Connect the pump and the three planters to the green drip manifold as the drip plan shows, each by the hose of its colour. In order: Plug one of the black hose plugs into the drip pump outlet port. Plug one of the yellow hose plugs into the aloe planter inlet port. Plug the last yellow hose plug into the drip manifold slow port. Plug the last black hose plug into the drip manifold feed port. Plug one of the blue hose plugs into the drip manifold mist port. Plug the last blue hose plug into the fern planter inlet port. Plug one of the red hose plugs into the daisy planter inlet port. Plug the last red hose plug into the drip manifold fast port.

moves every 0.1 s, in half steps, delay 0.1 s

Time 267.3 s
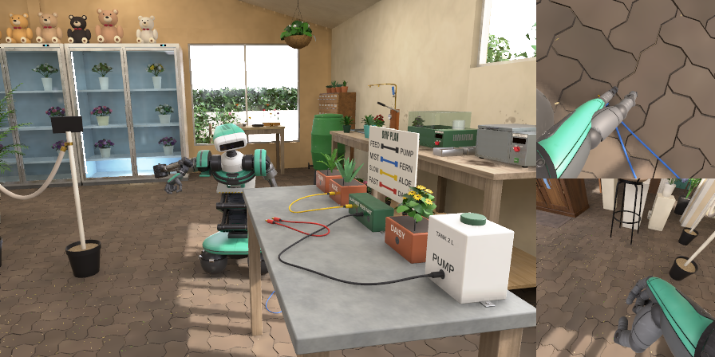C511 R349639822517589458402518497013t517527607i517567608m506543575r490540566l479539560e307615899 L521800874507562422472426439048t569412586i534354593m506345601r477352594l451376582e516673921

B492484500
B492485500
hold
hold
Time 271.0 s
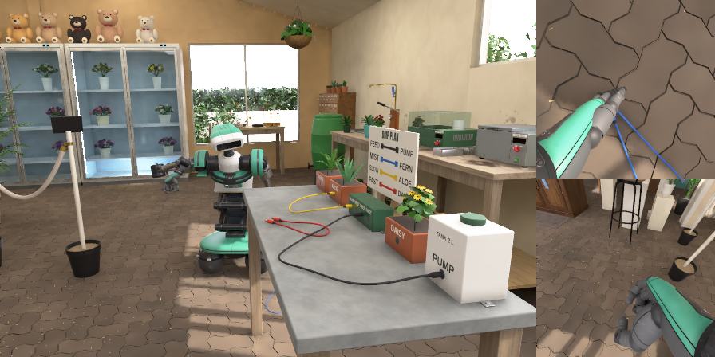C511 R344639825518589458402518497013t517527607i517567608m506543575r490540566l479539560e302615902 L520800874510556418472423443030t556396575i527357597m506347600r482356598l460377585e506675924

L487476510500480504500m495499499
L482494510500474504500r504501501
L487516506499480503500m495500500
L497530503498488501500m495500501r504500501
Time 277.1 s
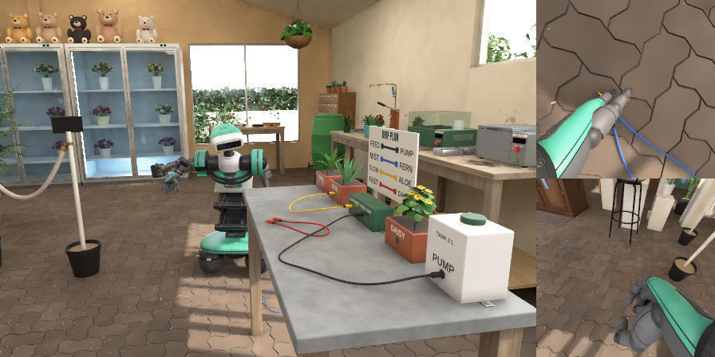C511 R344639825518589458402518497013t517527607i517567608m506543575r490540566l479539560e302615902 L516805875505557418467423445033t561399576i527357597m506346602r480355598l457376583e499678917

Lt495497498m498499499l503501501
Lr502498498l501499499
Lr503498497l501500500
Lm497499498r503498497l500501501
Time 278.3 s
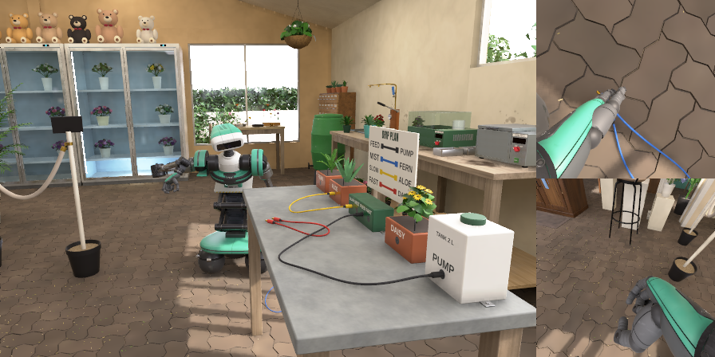C511 R344639825518589458402518497013t517527607i517567608m506543575r490540566l479539560e302615902 L517796875507558419472423442030t556396574i527357596m505346600r482353593l460377585e511672931

L461476501500480520500m496501499
L459490500499478524500m496500500r504501503
L470508502499478522500r504501503
L490540502498482516500r504502503
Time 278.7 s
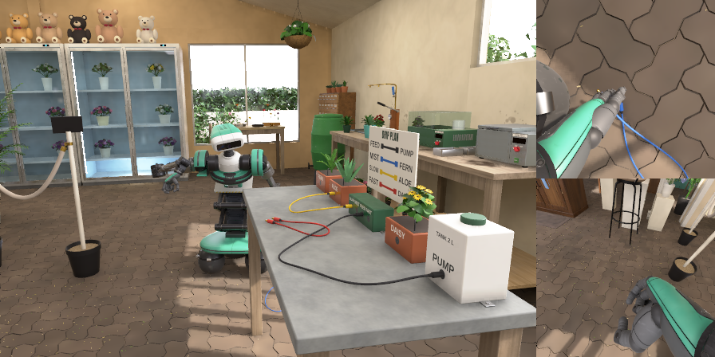C511 R344639825518589458402518497013t517527607i517567608m506543575r490540566l479539560e302615902 L510793876510560420494421440029t556396574i527357596m505347600r482353593l460377585e513670933

L505568502499486507500m495500501
L505564502500490504500r504502503
L498532505m495500501
L499508503m495500501r504502503
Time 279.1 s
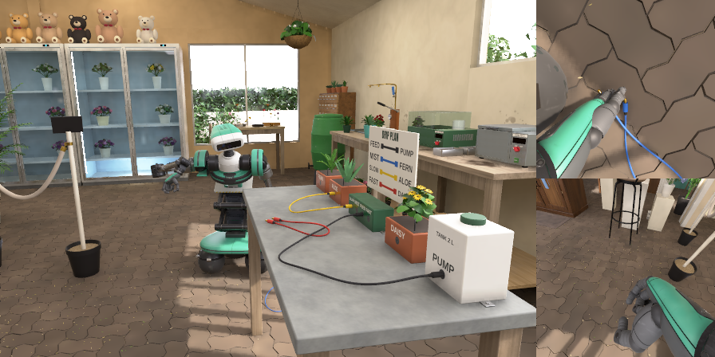C511 R344639825518589458402518497013t517527607i517567608m506543575r490540566l479539560e302615902 L510804876514559421502420440029t556396574i527357596m505348602r482354595l460377585e502676924

Lr504501502
Lm495500501r504502502
hold
Lm495499499r504502502
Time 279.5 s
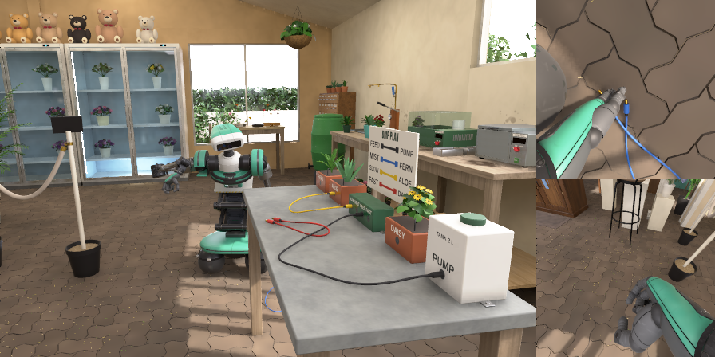C511 R344639825518589458402518497013t517527607i517567608m506543575r490540566l479539560e302615902 L510804877514560421502420440029t556396574i527357596m504349604r482355597l460377585e502676924

Lm495497497
L500496500m495497496
L502488499m495497497r504502503
L501478502498500501500
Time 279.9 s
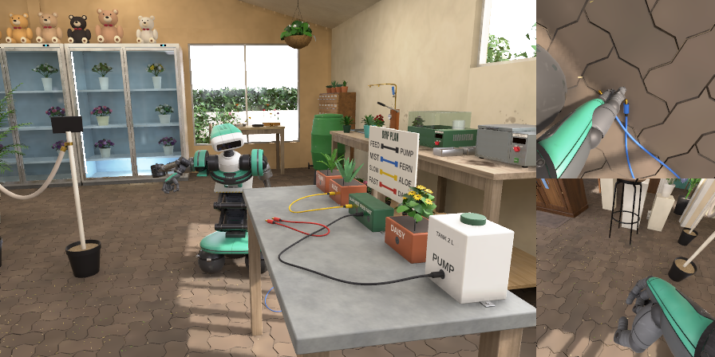C511 R344639825518589458402518497013t517527607i517567608m506543575r490540566l479539560e302615902 L510804876514560421502420440029t556396574i527357596m504347603r482355597l460377585e504676925

L501470502m496498497
L500468500499502498500m503501501r498499499
L501478497500514496500m504501501r497498498
L504492498499524492500
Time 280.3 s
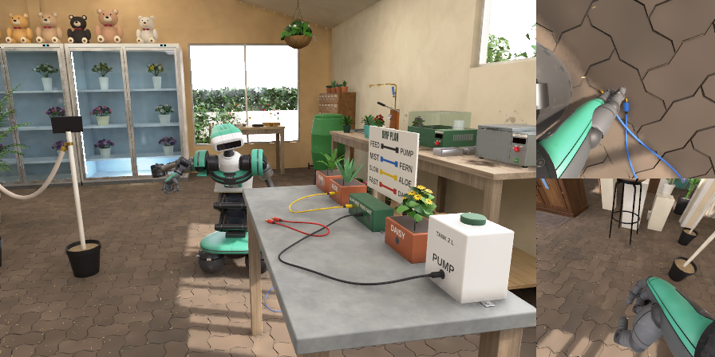C511 R344639825518589458402518497013t517527607i517567608m506543575r490540566l479539560e302615902 L510798877513560421501420440030t556396574i527357596m502346601r484356599l460377585e510672930

L508500499500528489500
L506502498501528491500r499500500
L507500495501528491500
L507500497500528489500
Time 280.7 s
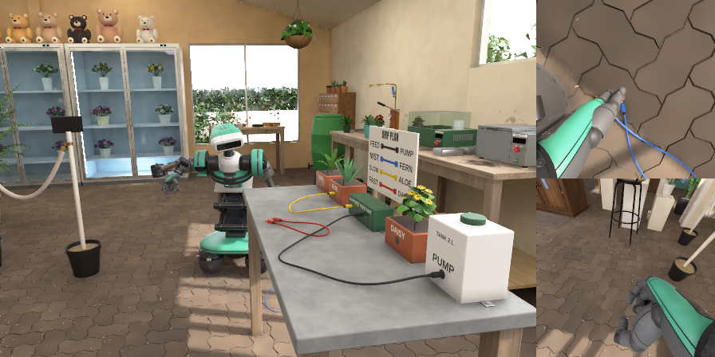C511 R344639825518589458402518497013t517527607i517567608m506543575r490540566l479539560e302615902 L511798876499559419482421442030t556396574i527357596m504346601r482355597l460377585e511672929

L507502497500530489500
L507502497501530491500
L507500495501528491500
L506500498501526491500
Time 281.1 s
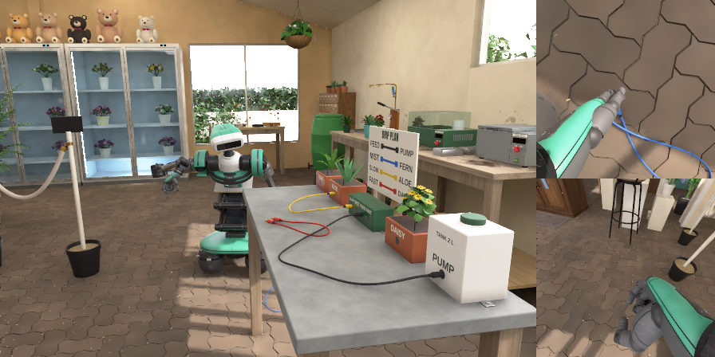C511 R344639825518589458402518497013t517527607i517567608m506543575r490540566l479539560e302615902 L512798875488559420466422447030t556396574i527357596m504346601r482355597l460377585e512672928

L504500498499516494500
L502500499
hold
hold
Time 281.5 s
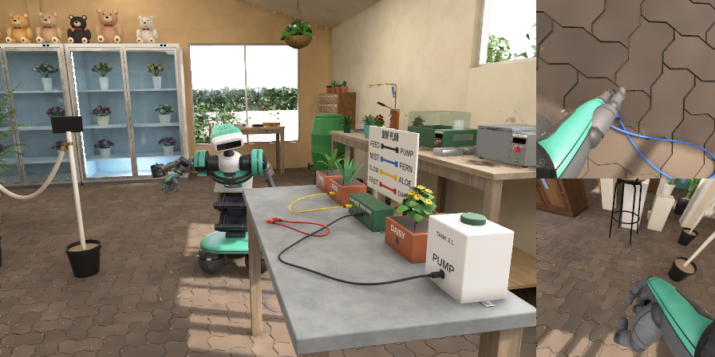C511 R344639825518589458402518497013t517527607i517567608m506543575r490540566l479539560e302615902 L513798875483560422458424451030t556396574i527357596m504346601r482355597l460377585e512672927

L489508496497508499500e473510503
L481516491494514496500
L479516492496514495500
L484510494498512496500
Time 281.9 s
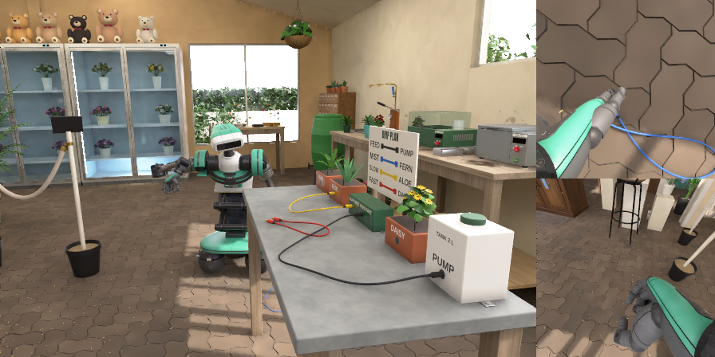C511 R344639825518589458402518497013t517527607i517567608m506543575r490540566l479539560e302615902 L510801874478558422453423456030t556396574i527357596m504346601r482355597l460377585e504675927

L489506481495510498500e450514491
L488508488497508497500e426518490
L500516504503506497500e425516473
L499520509e442514451
